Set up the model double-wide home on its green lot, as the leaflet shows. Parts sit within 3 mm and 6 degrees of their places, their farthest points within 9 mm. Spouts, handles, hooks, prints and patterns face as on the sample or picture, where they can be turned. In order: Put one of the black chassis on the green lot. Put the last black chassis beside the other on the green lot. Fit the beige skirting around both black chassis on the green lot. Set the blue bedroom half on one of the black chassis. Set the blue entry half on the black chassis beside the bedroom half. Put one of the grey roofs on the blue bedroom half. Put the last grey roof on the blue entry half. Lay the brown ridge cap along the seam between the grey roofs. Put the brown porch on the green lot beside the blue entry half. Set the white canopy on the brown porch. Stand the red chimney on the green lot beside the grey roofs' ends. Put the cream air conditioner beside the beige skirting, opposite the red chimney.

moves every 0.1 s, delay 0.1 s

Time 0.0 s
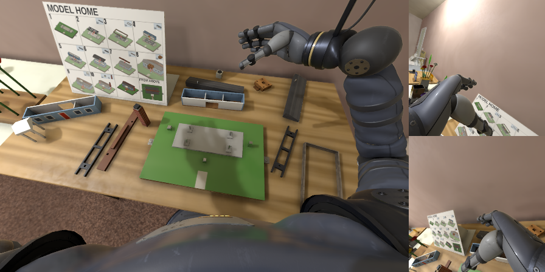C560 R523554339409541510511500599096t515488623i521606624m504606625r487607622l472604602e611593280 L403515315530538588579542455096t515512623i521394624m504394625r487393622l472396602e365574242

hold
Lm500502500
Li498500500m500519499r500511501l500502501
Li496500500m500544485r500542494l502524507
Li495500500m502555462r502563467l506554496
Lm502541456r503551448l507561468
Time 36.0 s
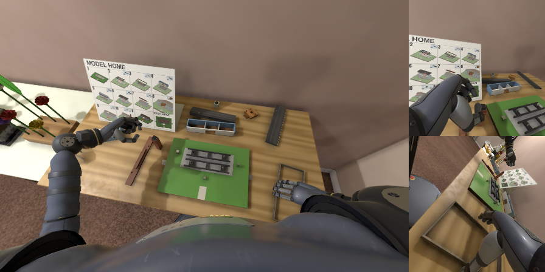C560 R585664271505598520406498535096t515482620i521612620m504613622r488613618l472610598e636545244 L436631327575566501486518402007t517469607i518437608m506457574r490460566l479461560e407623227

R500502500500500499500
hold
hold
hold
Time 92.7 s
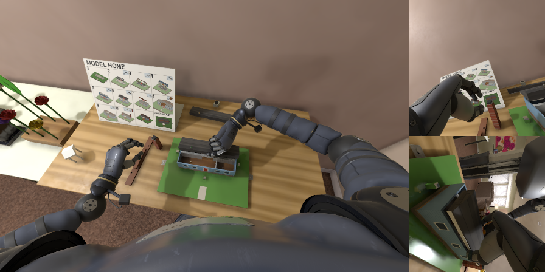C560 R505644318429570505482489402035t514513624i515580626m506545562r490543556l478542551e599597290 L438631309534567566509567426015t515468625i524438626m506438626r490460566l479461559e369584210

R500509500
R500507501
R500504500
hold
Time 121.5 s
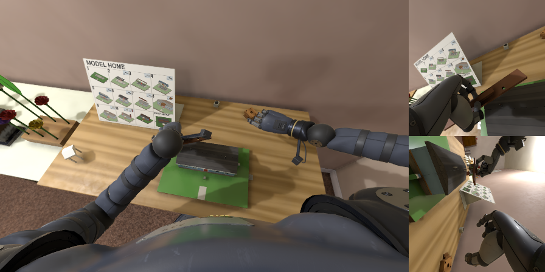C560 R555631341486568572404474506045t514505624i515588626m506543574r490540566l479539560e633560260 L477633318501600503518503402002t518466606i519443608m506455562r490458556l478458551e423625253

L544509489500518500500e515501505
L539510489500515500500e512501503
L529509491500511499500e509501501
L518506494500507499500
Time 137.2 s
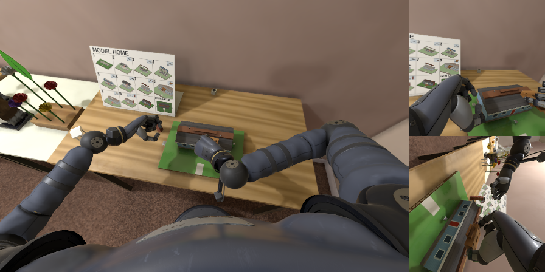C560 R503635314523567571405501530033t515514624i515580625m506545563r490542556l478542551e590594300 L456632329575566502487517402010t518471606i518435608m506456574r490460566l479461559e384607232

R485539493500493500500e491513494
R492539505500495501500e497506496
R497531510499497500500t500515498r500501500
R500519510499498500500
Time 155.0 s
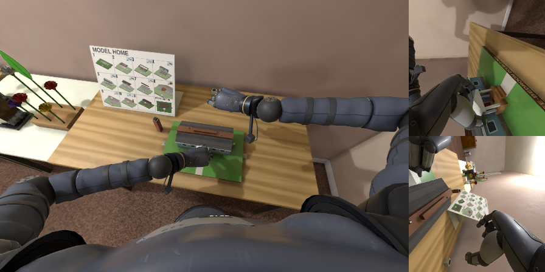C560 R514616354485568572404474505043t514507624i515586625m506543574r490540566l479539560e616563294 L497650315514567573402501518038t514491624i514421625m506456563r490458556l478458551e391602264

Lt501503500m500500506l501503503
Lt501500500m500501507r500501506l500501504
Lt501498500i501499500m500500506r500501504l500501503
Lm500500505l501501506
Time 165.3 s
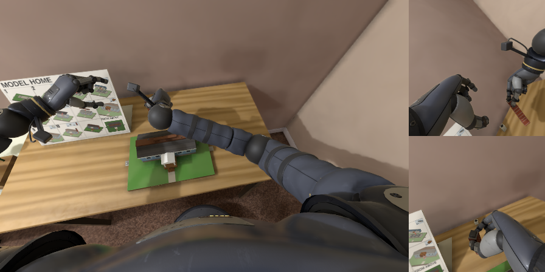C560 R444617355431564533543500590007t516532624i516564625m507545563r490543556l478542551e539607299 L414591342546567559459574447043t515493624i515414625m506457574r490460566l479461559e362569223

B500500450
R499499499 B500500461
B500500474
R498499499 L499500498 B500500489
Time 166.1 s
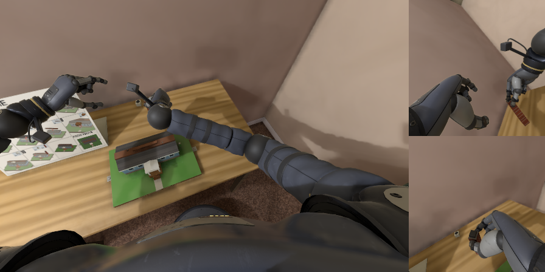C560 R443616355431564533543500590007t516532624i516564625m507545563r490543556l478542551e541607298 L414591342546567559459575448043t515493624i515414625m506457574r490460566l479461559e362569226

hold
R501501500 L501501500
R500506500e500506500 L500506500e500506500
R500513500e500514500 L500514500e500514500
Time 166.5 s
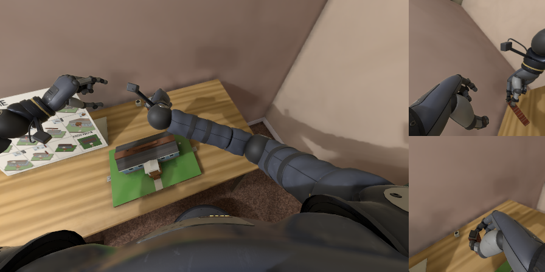C560 R443617355431564533543500590007t516532624i516564625m507545563r490543556l478542551e541607298 L414592342546567559459574448043t515493624i515414625m506457574r490460566l479461559e362569226

R500520500e500520500 L500520500e500520500
R500525500e500522499 L500525500e501524499
R500524500e500522499 L500524500e501524500
R500521500e500521499 L500521499e500522500
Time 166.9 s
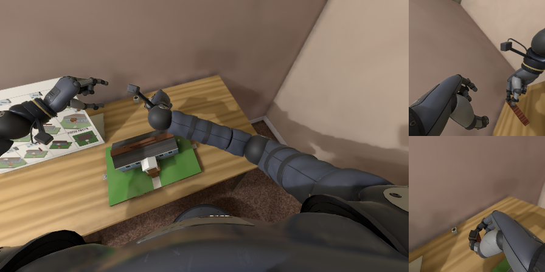C560 R443618355431564533543500590007t516532624i516564625m507545563r490543556l478542551e541606297 L414593341546567559459574447043t515493624i515414625m506457574r490460566l479461559e362569226

R500519499e500520500 L500519499e500519500
R501519499e500520500 L501519500e500519500
R501519500e500520500 L501519500e500519500
R500519501e500519501 L501519500e500519500
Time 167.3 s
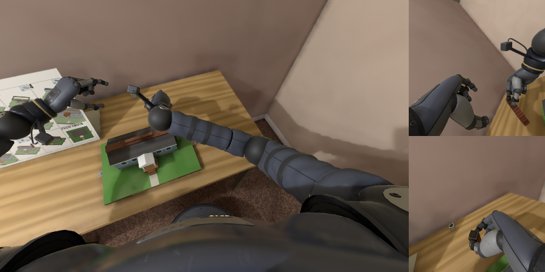C560 R443618355431564533543500590007t516532624i516564625m507545563r490543556l478542551e541607297 L414593342546567559459575448043t515493624i515414625m506457574r490460566l479461559e363569226

R500515500e500518502 L500516500e499517500
R500508499e499514502 L500509500e499511500
hold
hold
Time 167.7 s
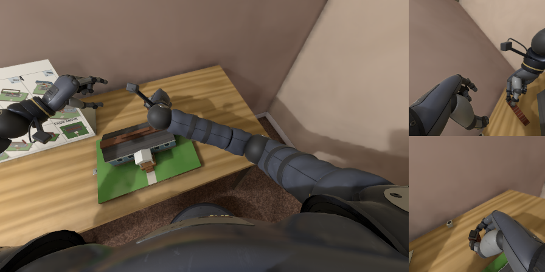C560 R443616355431564533543500590007t516532624i516564625m507545563r490543556l478542551e541607297 L414591342546567559459575448043t515493624i515414625m506457574r490460566l479461559e362569226

R501500500
hold
hold
R505497499500497500500
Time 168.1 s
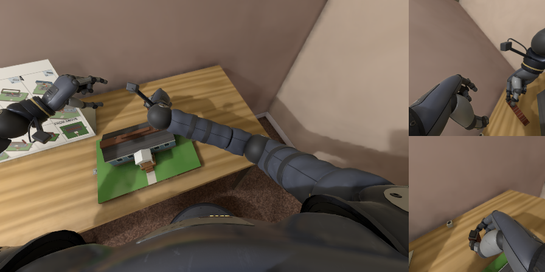C560 R443616355431564533543500590007t516532624i516564625m507545563r490543556l478542551e541607298 L414591342546567559459575448043t515493624i515414625m506457574r490460566l479461559e362569226

R511494498500493500500
R519491498501490500500
R526490498501487499500
R533490497501483499500e552490509
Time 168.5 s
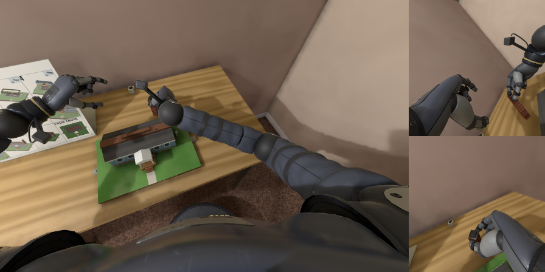C560 R449614354428564526533499595007t516532624i516564625m507545563r490543556l478542551e548607299 L414591342546567559459575448043t515493624i515414625m506457574r490460566l479461559e362569226

R538490495501479499500e562484508
R539492491501477499500e563479505
R535493487500476500500
R526494480500477500500
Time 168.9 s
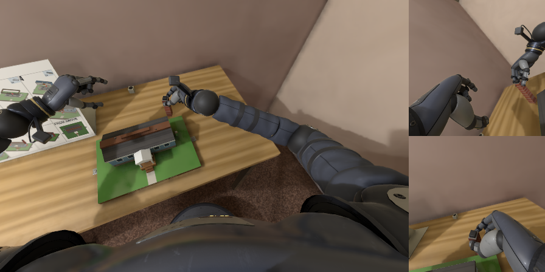C560 R465610350424565503502497600007t516532624i516564625m507545563r490543556l478542551e573601302 L414591342546567559459575448043t515493624i515414625m506457574r490460566l479461559e362569226

R518495474500479500500
R510500470500482500500
R505504470500486500500
R502506476500491500500
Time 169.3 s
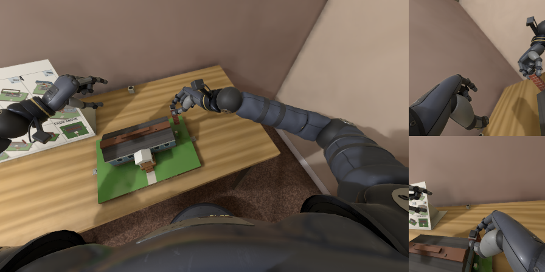C560 R472609337427565481473497596007t516532624i516564625m507545563r490543556l478542551e590592301 L414591342546567559459575448043t515493624i515414625m506457574r490460566l479461559e362569226

R501506484500495500500
R500503492
hold
hold
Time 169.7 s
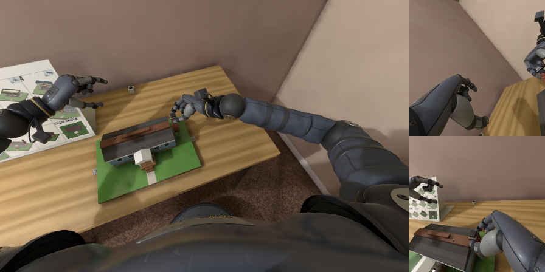C560 R472611331428565477466496594007t516532624i516564625m507545563r490543556l478542551e593592299 L414591342546567559459575448043t515493624i515414625m506457574r490460566l479461559e362569226

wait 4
R499503498500499500500
R497505497499498500500e499498502
R498507498e499499502
R499506500e500502499
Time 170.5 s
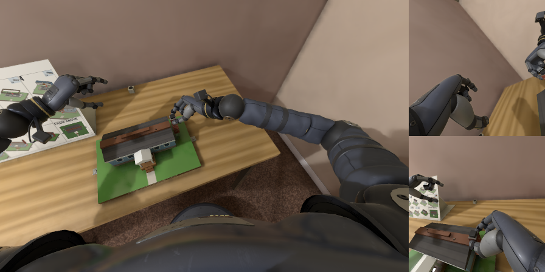C560 R472612331428565475465497594007t516532624i516564625m507545563r490543556l478542551e593592300 L414591342546567559459575448043t515493624i515414625m506457574r490460566l479461559e362569226

R500504500e500502499
hold
hold
hold
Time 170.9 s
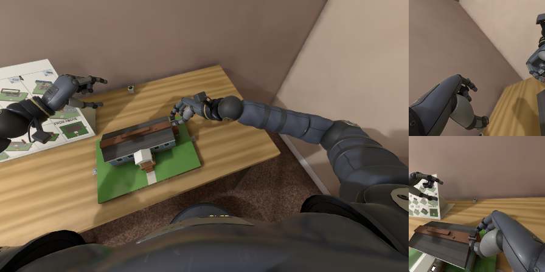C560 R471614331428565475465497594007t516532624i516564625m507545563r490543556l478542551e592592299 L414591342546567559459575447043t515493624i515414625m506457574r490460566l479461559e362569226

hold
R500503500
R500506500
R500508499
R501509499
R500509500
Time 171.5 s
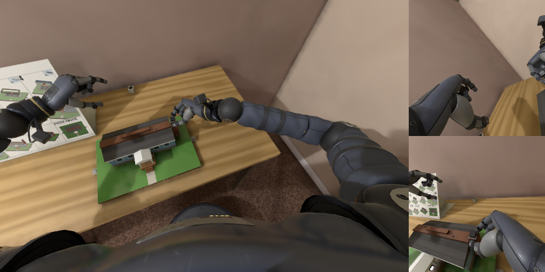C560 R471616331428565475465497594007t516532624i516564625m507545563r490543556l478542551e592593299 L414591342546567559459575448043t515493624i515414625m506457574r490460566l479461559e362569226

R500507500
R500504500t502513496i501486495
hold
hold
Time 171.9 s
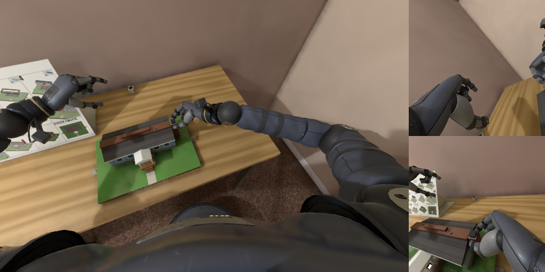C560 R471619331428565475465497594007t516532624i516564625m507545563r490543556l478542551e592595298 L414591342546567559459575448043t515493624i515414625m506457574r490460566l479461559e362569226

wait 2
Rt500507498i501493498
Rt499500500i500500501
Rt500498500i500501500
Rt500497500i500502500
Rt500496500i500503499
hold
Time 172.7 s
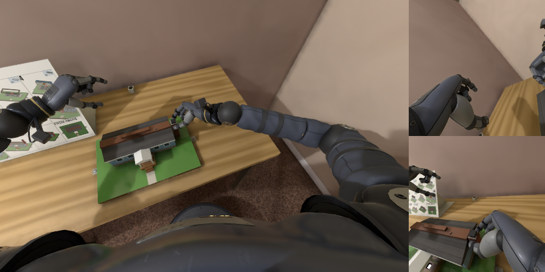C560 R471619331428565475465497594010t516530624i515566625m507545563r490543556l478542551e592595298 L414591342546567559459575448043t515493624i515414625m506457574r490460566l479461559e362569226

Rt500497500i500502500m500500501
Rt500497500i500500501m500499505r500500503l500499501
Rt499497500i500500501m500498507r500498506l500498505
Rt499498500m500499507r500499504l500499504
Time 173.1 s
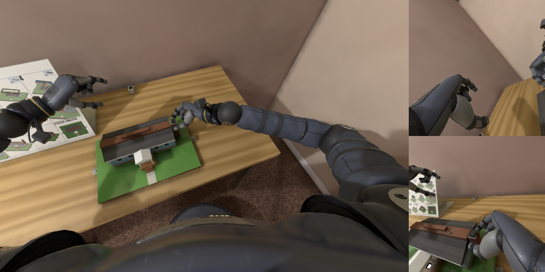C560 R471619331428565475465497594015t516526624i515569625m507544565r490543557l478541551e592595298 L414591342546567559459575448043t515493624i515414625m506457574r490460566l479461559e362569226

Rm500499504r500498506l501499506
Rm500500502r500498504
Rm500500502l501499504
R500496500i500501500r500500502l500500502 L499500504499499500500t500492500i500508500
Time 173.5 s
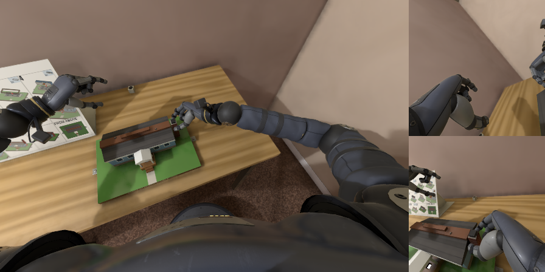C560 R471619331428565475465497594016t515524624i515569626m507542571r490540564l479539558e592595298 L414591342546567559459575448043t515493624i515414625m506457574r490460566l479461559e362569226

R500489500m500501502 L497501513498498500500t500489500i500512500
R503482501 L494503522495497500500t500489500i500511500e503508520
R507477504m499501502 L491506529490497501500t500497500i500505500e503504528
R515477509501500500500i500499500 L491508532485496502500t500498500i500502500e503498535
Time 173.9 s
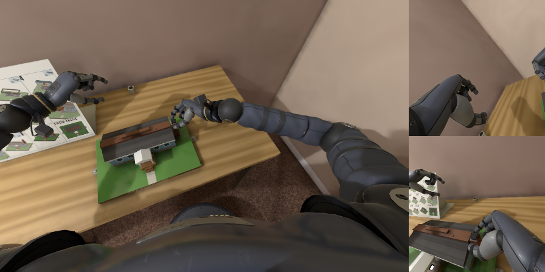C560 R472614331428565475465497594017t515524624i515570626m507543573r490540566l479539560e593593299 L412592347544569557460572444028t515484624i515425626m506457574r490460566l479461559e363571231

R528484516503498501500m500500501 L491509531480494503500t500498500e503492536
R539491522503497502500 L492510529477491504500t500499500i500502500e504489536
R543495524503498502500 L493511528477487504500t500495499i500507499m500500499r500500499l500500499
R544498524504499501500 L494513528478483503500t500498500i499500500m500500501r500500501l500499500
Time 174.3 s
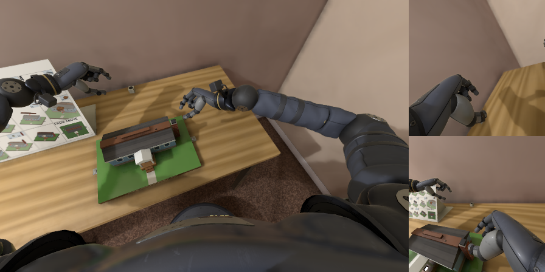C560 R483607337428565476463494593017t515524624i515569626m506543575r490540566l479539560e603583298 L408597360537585538463551422025t515481625i515427626m506457574r490460566l479461559e365569246

R543499524506499501500 L494515528482479503500i500498500r500500501
R542499523506500501500 L495516527486476502500r500500501l500500501
R540500521504501501500 L496517526491474499500i500499500
R534500517503501501500 L497517524496473497500
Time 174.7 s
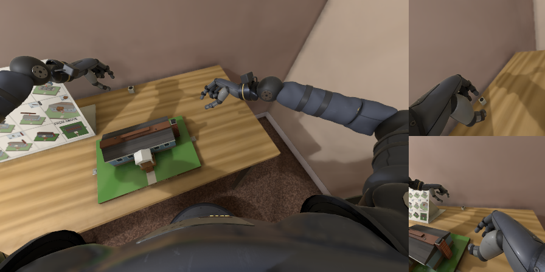C560 R502607348427566480462486592017t515524624i515569626m507543575r490540566l479539560e614573292 L405605371525594522488525404023t515479624i515427625m507457575r490460566l479461559e369565261

R524501512502500500500 L498517521499473496500
R514501507 L498518518501473495500
R506500503 L499517516503473493500
L499516514505473492500
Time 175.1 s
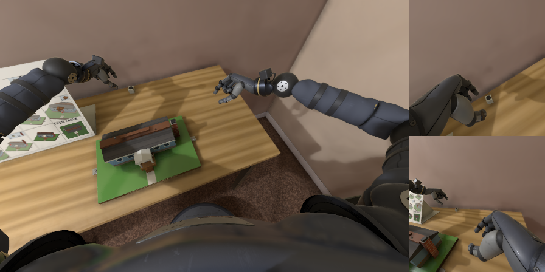C560 R514607354427566483463483591017t515524624i515569626m507543575r490540566l479539560e618572288 L404612382521594527529521407023t515480624i515427625m507457575r490460567l479461560e374570269

L500515513506473492500
L501514511507474492500
L501514510507475491500
L501514509507475491500
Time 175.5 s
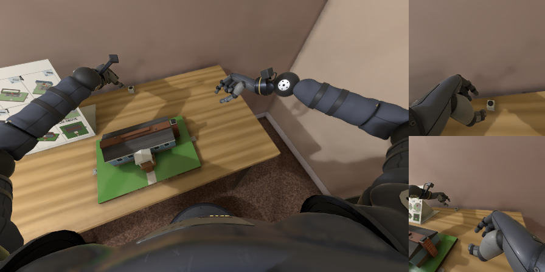C560 R514607354427566483463483591017t515524624i515569626m507543575r490540566l479539560e618572287 L404618388518588543565522428023t515479624i515427625m507457575r490460567l479461560e381580274

L502513508508475491500e522518512
Re500497501 L503512508509475490500e524516512
L503512508510476490500e526516513
L503512507510476490500
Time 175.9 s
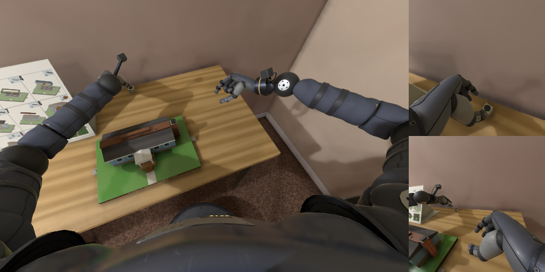C560 R514607354427566483463483591017t515524624i515569626m507543575r490540566l479539560e618572288 L404624393511580559590517460023t515479624i515427625m507457575r490460567l479461560e391588279

L503513507510477491500
L504512507509479492500
L504511507508482493500
L503509506507486494500
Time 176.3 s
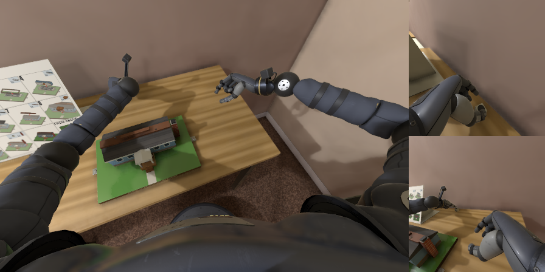C560 R514607354427566483463483591017t515524624i515569626m507543575r490540566l479539560e618572288 L405629396499569572600507495023t515479624i515427625m507457575r490460567l479461560e404594285

L502507504505490496500
L502504502502494498500
L501501501
hold
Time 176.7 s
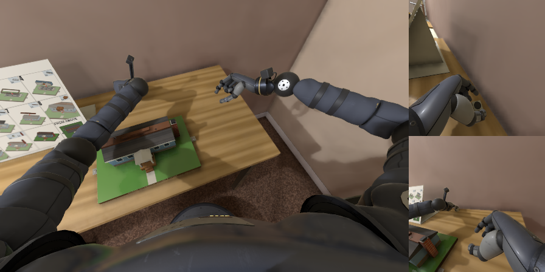C560 R514607354427566483463483591017t515524624i515569626m507543575r490540566l479539560e618572288 L406632398491564576599500512023t515479624i515427625m507457575r490460567l479461560e413595288

hold
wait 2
L499508500501500500500
L498516501
L498518501
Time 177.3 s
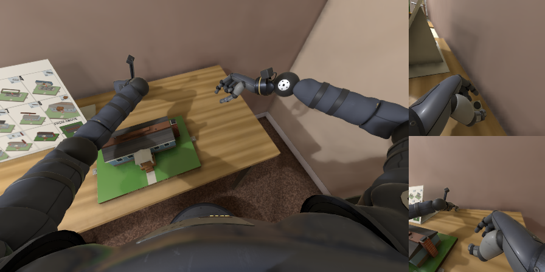C560 R514607354427566483463483591017t515524624i515569626m507543575r490540566l479539560e618572288 L406633399491564576599500512023t515479624i515427625m507457575r490460567l479461560e413596289

L499513500
L500508499
hold
hold
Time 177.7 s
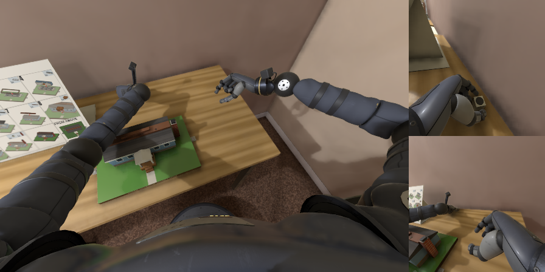C560 R514607354427566483463483591017t515524624i515569626m507543575r490540566l479539560e618572288 L405639399491564577599500512023t515479624i515427625m507457575r490460567l479461560e416597288

Lt500495500i500504500
Li500505500
Lt500495500i500505500
Lt500495500i500505500
